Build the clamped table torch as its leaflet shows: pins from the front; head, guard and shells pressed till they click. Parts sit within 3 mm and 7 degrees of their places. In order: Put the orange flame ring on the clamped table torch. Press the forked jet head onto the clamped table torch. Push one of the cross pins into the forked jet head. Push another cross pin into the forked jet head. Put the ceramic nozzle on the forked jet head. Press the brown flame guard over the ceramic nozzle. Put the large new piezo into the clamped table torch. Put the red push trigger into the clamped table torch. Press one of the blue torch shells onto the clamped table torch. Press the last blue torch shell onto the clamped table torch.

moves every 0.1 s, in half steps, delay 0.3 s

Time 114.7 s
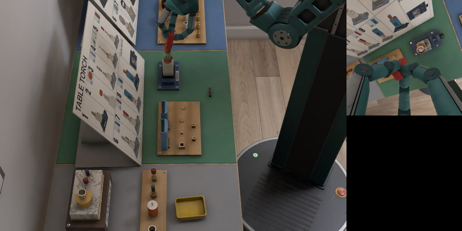C553 R494746512476596486581528552007t500484651i501500649m485509651e569730500

R496602522500500498500t499513493m517487489
R500600504t499513493m517487489
R500578498t499513493m517486488
R500548498t499513493i495498497m517486488
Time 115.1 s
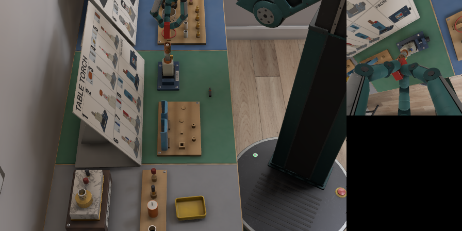C553 R492759524485597481582523553007t500484651i501501649m485509651e566726507

R500522500t499513493m517486488
Rt499514493m517486488
Rt499514493m517486488
Rt499514493m517486488
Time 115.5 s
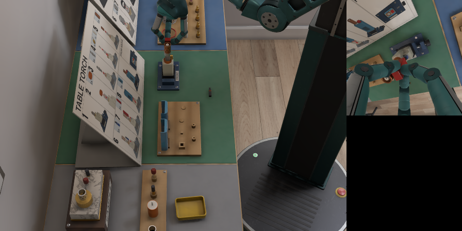C553 R491771524485597482582523553007t500484651i501501649m485509651e568728505

Rt499514493m517486488
R500500498t499514493i496498498m517486488
R500502496506502497500t499514493m517486488
R500504496510502495500t499514493m517485488
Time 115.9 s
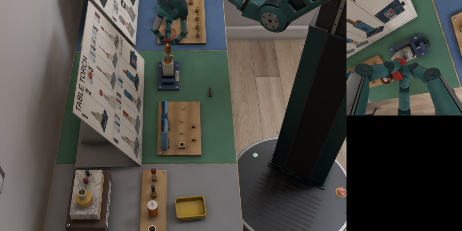C553 R492771524484597482582523553007t500484651i501501649m485509651e568728505

R500504496508502495500t499514493m517485488
R500504498t499514493m517485488
R500508500t499514492m517485487
R502510502t499514492m517485487
